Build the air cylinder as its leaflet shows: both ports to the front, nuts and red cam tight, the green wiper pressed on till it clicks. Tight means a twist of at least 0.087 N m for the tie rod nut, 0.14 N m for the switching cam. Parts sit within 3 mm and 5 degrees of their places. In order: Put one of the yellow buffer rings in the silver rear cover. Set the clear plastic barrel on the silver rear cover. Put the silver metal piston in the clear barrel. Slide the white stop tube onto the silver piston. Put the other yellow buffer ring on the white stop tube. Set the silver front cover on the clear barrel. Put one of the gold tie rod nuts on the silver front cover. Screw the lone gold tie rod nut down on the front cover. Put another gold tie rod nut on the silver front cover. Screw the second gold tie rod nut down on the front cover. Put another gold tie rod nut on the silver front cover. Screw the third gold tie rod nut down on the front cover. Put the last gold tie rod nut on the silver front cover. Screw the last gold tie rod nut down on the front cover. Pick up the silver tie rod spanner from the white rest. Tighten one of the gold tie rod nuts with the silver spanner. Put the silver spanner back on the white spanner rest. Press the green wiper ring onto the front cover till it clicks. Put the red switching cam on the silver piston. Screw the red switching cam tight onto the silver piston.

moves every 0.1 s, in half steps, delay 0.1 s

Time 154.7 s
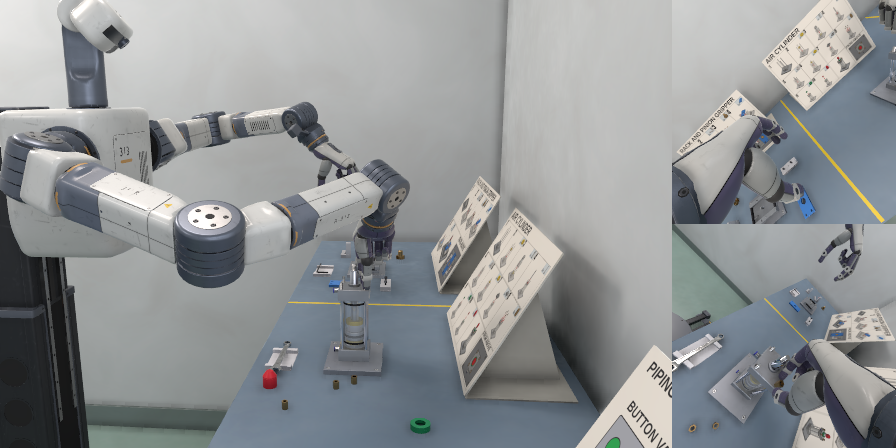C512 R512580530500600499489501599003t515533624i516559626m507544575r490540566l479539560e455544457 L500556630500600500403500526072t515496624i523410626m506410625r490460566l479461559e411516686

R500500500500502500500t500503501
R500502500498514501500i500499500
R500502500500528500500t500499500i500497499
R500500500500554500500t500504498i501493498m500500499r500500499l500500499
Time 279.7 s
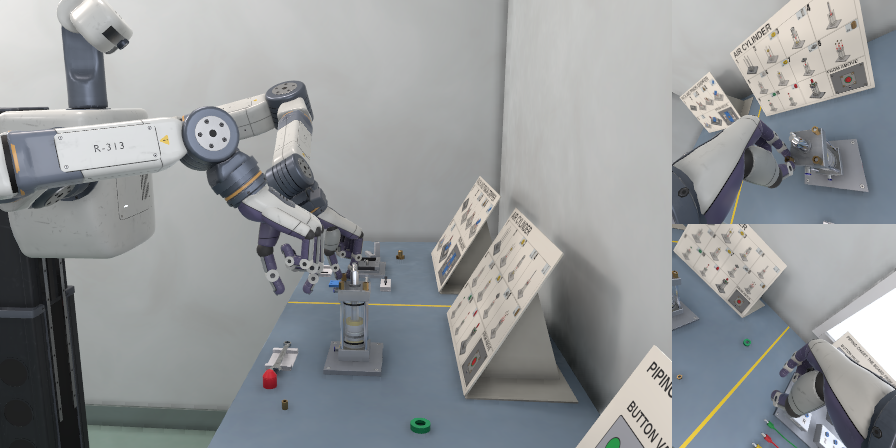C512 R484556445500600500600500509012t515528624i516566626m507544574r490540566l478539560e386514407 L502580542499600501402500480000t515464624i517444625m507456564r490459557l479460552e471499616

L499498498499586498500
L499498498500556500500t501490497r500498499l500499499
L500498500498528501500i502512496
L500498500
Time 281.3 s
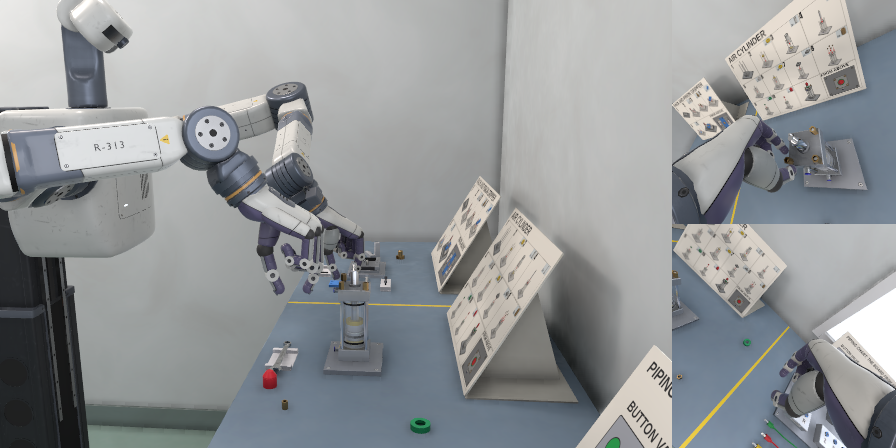C512 R484556445500600500600500508012t515528624i516566626m507544574r490540566l478539560e386514407 L502580542500600500413500452008t515470624i515436626m507458569r490460562l479461556e473501605

L501500502501386502500m500500502r500500502
L500500500500388500500m500500502r500500502l500500502
L498502501501388502500m500499502r500500502e499530441
L498502501501394502500r500500502l501500502
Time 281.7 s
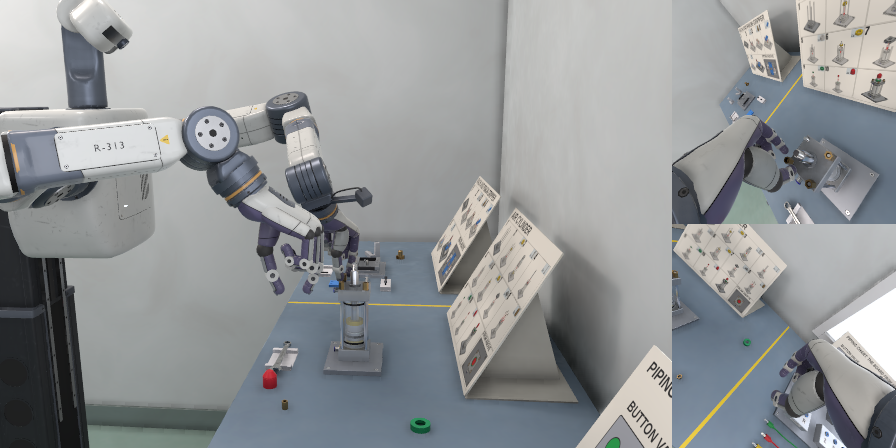C512 R484556445500600500600500508012t515528624i516566626m507544574r490540566l478539560e386514407 L502580542500600499468500405009t515470624i515435626m506458572r490460564l478461558e474508593

L500500500502416499500m500499501
L497500499500444500500t500496500i501507500m500499501e503536486
L497500499500470500500e498502487
L498500501500486500500t500496500i501507499e494476484
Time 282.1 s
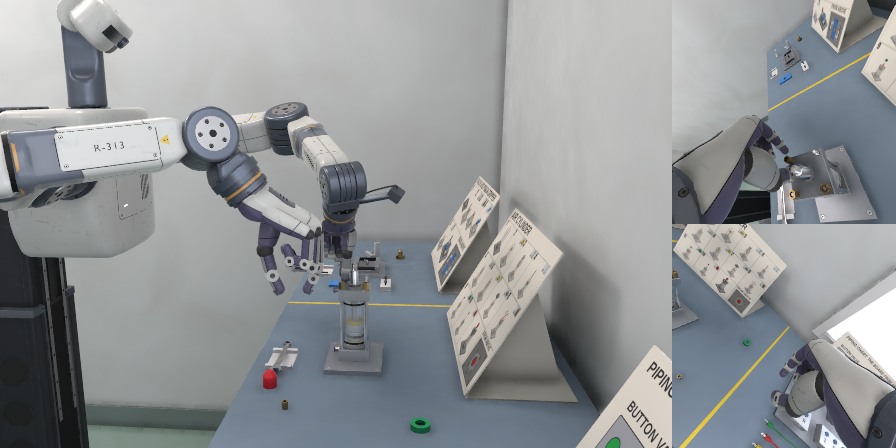C512 R484556445500600500600500509012t515528624i516566626m507544574r490540566l478539560e386514407 L502580542500600500518500402005t515468624i516439626m506457574r490460566l479461559e473512588

L501498502t500496500
L500500500500504500500t500498500
L500500500501518502500t500497499i501505499e502508511
L500500500500534500500t500493497i501510497m500500497r500500497l500500498
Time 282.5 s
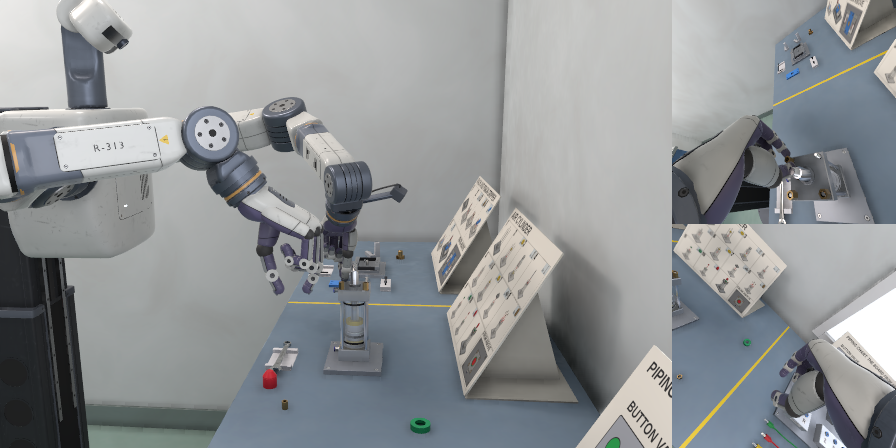C512 R484556445500600500600500509012t515528624i516566626m507544574r490540566l478539560e386514407 L502580542500600500521500402001t515466625i516443626m506456574r490460566l479461559e473509587

L501500502500564500500t501491497i502513496
L500500500500592500500i502511496m500500497r500500497l501500497
L500500500500610500500t501490497i502511496m500500497r500500497e498456547
L500500500500612500500m500500497r500500497l501500498e499466560
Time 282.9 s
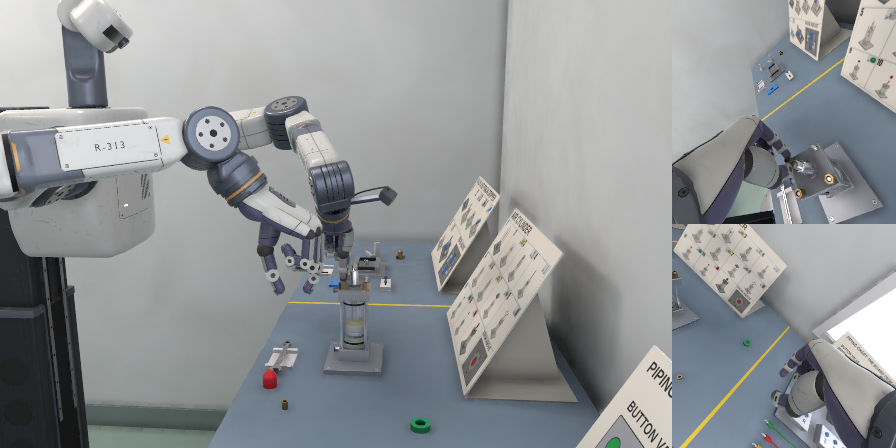C512 R484556445500600500600500509012t515528624i516566626m507544574r490540566l478539560e386514407 L502580543500600501475501403000t516465624i516445625m506456571r490460563l479461557e473505593

L500498500500612500500m500500497r500500497l500500498
L500500500500612500500m500500497r500500497l500500498
L500500500500612500500e493474587
L500500500498612501500m500500497r500499498l500499498
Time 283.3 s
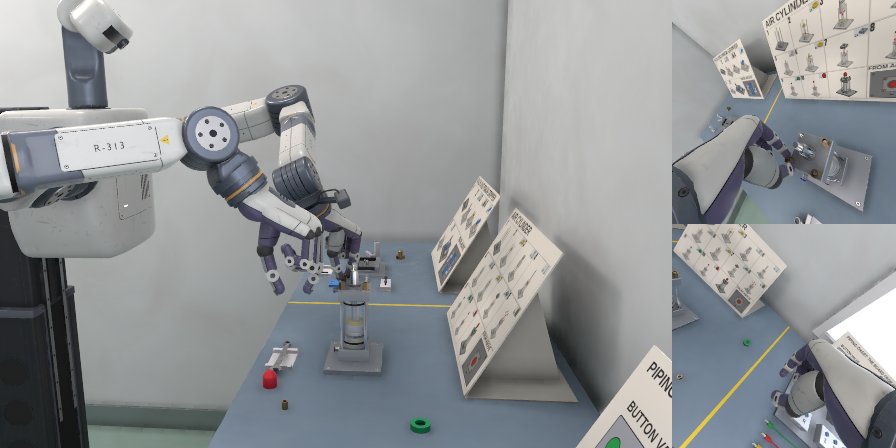C512 R484556445500600500600500509012t515528624i516566626m507544574r490540566l478539560e386514407 L502580543500600501416500446000t516465624i516445625m506456567r490460559l479461554e473500607

L500498500498612501500e484484595
L500500500498610501500
L499498498499586498500m500499498r499499499l500499499
L499498498499556498500t500493498i501509497
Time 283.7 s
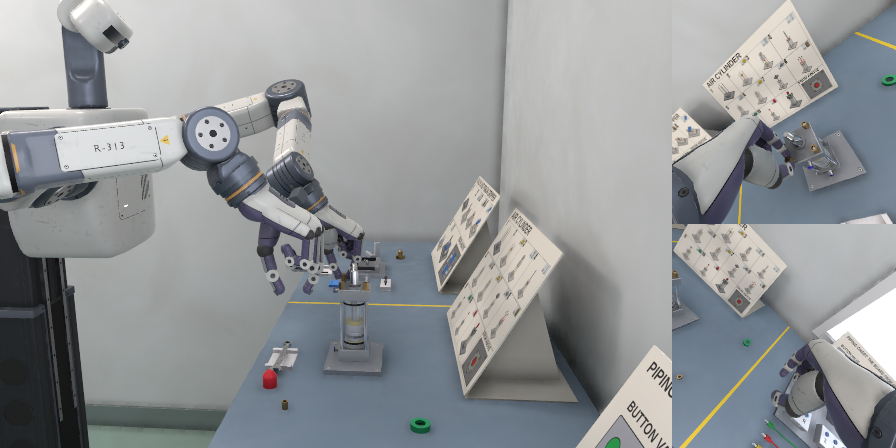C512 R484556445500600500600500509012t515528624i516566626m507544574r490540566l478539560e386514407 L502580542500600501400500507000t516465624i516444625m507456565r491459558l479460552e470498620

Lt500498499i500503499m500501500r500500499
L500500500498502501500t500501500i500499500m500501501r501501501l500501501
L500500500498484501500t500503500i500497500e503496486
L500500500498466501500t500505500i500496499
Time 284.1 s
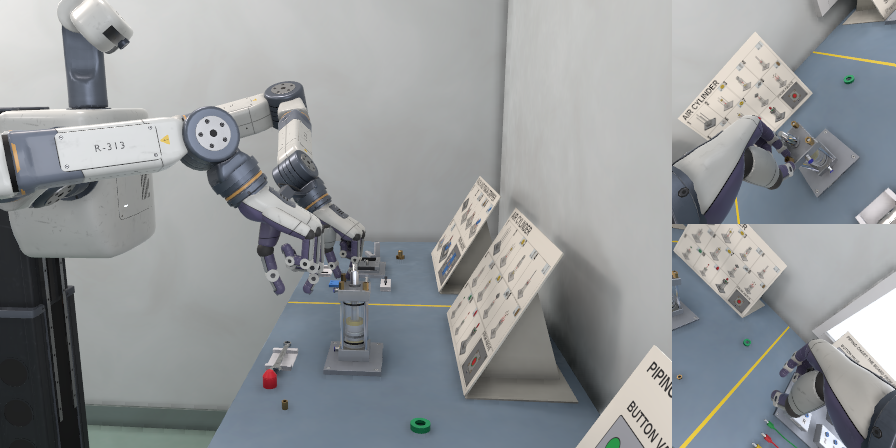C512 R484556445500600500600500508012t515528624i516566626m507544574r490540566l478539560e386514407 L502580542501600500405500530001t515466624i516442626m507456564r491460557l478460552e469499626

L500500500500436500500t500504500
L502500499501408502500t500501500i499496500m500500502r500500501l501500501e516502420
L501500497501392502500t500500501m500499504r499500503l501501504
L501500497500388500500m500500504r499501504e513512400
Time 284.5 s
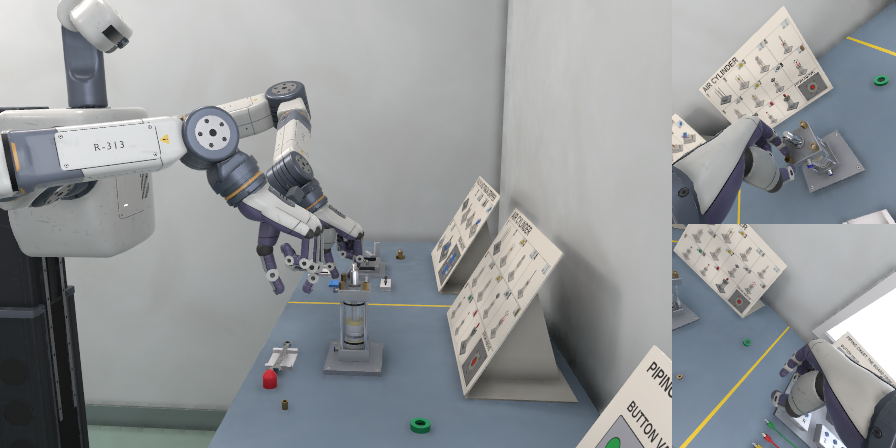C512 R484556446500600500600500509012t515528624i516566626m507544574r490540566l478539560e386514407 L502580542500600500401500486007t515469624i516438625m507456565r491460559l479460553e472499613

L500502500502388499500t500501500i500499500m500502505l500500503
L501500502503388501500m500502504r500500502l500500503
L501500502501388502500m500501503r500500502l500500502e505534425
L498500501501386502500m500500502r500500502l500500502
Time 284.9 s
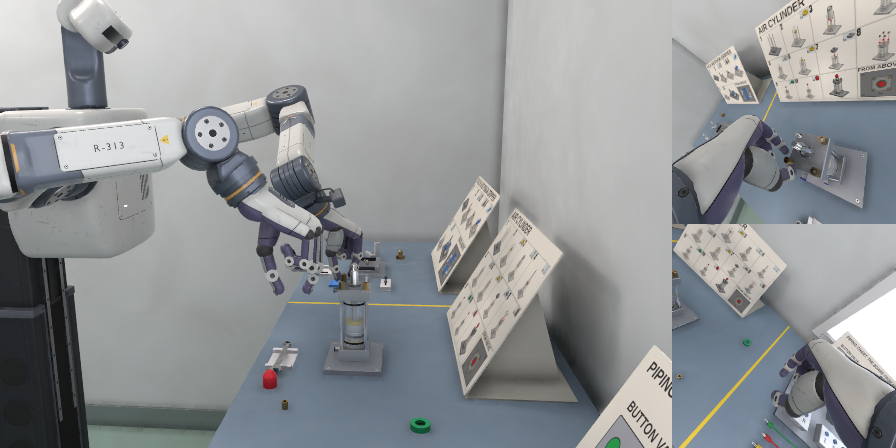C512 R484556445500600500600500508012t515528624i516566626m507544574r490540566l478539560e386514407 L502580542500600500436500424008t515470624i515436625m507458571r490461563l479461558e473504598

L498500501503386501500r500500502e498530439
L497500499501392502500m500499502
L500500500500418500500r500499501
L498502501500444500500t500496500i500504500r500499501
